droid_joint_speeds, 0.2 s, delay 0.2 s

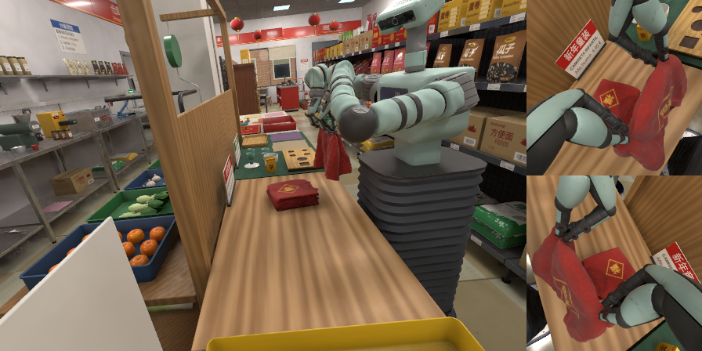R joints 87 67 -60 133 126 -97 91, 327 -117 1112, -40 -5 -92, 82 44 -38, 0, tips 13 31 105, 18 42 106, 3 43 106. L joints 79 35 -47 126 127 -129 133, 313 0 1112, -40 -4 -91, -88 31 37, 0, tips 13 -32 106, 19 -42 105, 2 -39 106. Torso joints 297. Base. Camera 594 927 1333, 0 -93 -37, -99 4 -10

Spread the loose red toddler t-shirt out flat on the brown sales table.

[0.01, -0.02, -0.01, -0.01, 0.00, -0.01, 0.01, 1.00, 0.000, 0.000, 0.000, 0.000, 0.000, 0.000, 0.000, 0.000, 0.000, -0.01, 0.01, 0.01, 0.01, 0.00, 0.00, -0.01, 1.00, 0.000, 0.000, 0.000, 0.000, 0.000, 0.000, 0.000, 0.000, 0.000, 0.000, 0.000, 0.000, 0.00]
